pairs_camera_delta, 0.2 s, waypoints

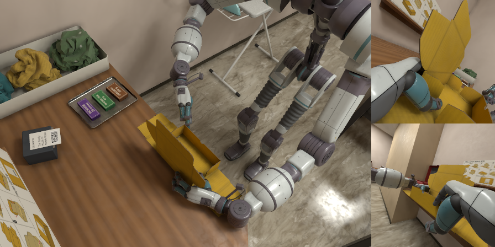R 13 -3 1321, 15 95 27, -11 29 -95, 34, tips 21 20 153, 21 96 155, 9 54 93. L 6 211 1187, -41 -50 76, 90 -6 44, 60, tips 24 -17 153, 30 -98 155, 6 -98 155. Base. Camera 1895, 10 -57 -82

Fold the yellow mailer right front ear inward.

R: position x=+0 y=-5 z=+9 rotation rx=-2.1 ry=+3.0 rz=-0.5 grip=+1 index index_x=+0 index_y=+0 index_z=+0 middle middle_x=+0 middle_y=+0 middle_z=+0 | L: position x=-2 y=+6 z=+9 rotation rx=-1.3 ry=-0.9 rz=+0.7 grip=+2 thumb thumb_x=-26 thumb_y=+3 thumb_z=-4 index index_x=+0 index_y=+2 index_z=-1 middle middle_x=+0 middle_y=+0 middle_z=+0
